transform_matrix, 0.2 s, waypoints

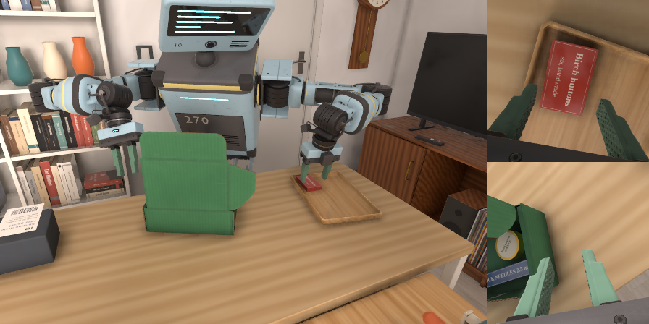R 525 -126 120, 44 27 -86, 8 -96 -26, 32. L 335 389 47, -19 -9 -98, -42 91 0, 65. Base. Camera 1199 280 494, -89 -12 -43, -14 99 2
right matrix: 0.895 0.080 0.438 0.525 -0.047 -0.961 0.271 -0.126 0.443 -0.263 -0.857 0.120; gripper: 0.032
left matrix: -0.889 -0.418 -0.186 0.335 -0.408 0.909 -0.087 0.389 0.205 -0.002 -0.979 0.047; gripper: 0.065
base: 0.000 0.000 0.000

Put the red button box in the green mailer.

right matrix: 0.895 0.081 0.439 0.525 -0.047 -0.961 0.272 -0.127 0.444 -0.264 -0.856 0.120
left matrix: -0.890 -0.418 -0.183 0.331 -0.409 0.908 -0.087 0.387 0.203 -0.002 -0.979 0.029
